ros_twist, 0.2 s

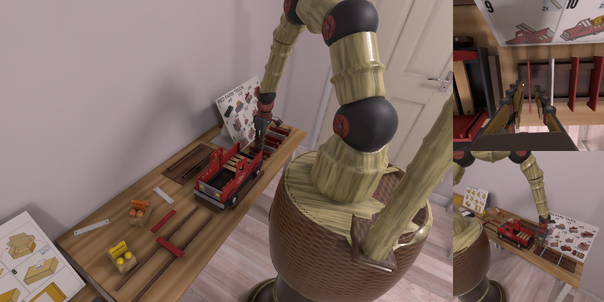R 332 -472 57, 0 1 -100, -26 -96 -1, 22. Base. Camera 178 557 799, 25 -76 -60, -95 -32 1

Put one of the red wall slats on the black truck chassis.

twist: {linear: {x: -0.003, y: -0.006, z: -0.070}, angular: {x: 0.00, y: 0.00, z: 0.00}}
gripper: {position: 0.022}
cmd_vel: {linear: {x: 0.000, y: 0.000}, angular: {z: 0.00}}
